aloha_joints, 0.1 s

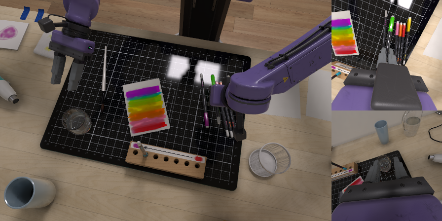R joints 161 40 13 127 -123 -46 -60, 579 -291 933, 84 -12 -53, -14 -99 0, 39. L joints 117 29 60 83 -15 -100 -97, 506 113 869, -28 -18 -94, -20 97 -12, 8. Torso joints 601. Base. Camera 791 46 1499, -33 -10 -94, -24 97 -2
[2.039, 0.508, 1.044, 1.454, -0.255, -1.739, -1.691, 0.09, 2.813, 0.702, 0.229, 2.208, -2.139, -0.806, -1.053, 0.42, 0.601, 0.000, 0.000, 0.000]

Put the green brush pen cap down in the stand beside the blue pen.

[2.095, 0.527, 1.088, 1.521, -0.405, -1.633, -1.758, 0.00, 2.813, 0.703, 0.229, 2.209, -2.139, -0.806, -1.052, 0.42, 0.601, 0.000, 0.000, 0.000]
